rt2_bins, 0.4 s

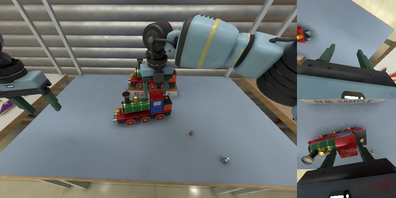R 572 -11 157, 0 0 -100, 22 -97 0, 68. L 444 359 181, -1 1 -100, -22 97 1, 70. Base. Camera 224 3 443, 73 3 -69, 4 -100 0

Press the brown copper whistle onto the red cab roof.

0 127 127 142 128 128 128 98 128 128 128 128 128 128 93 128 128 128
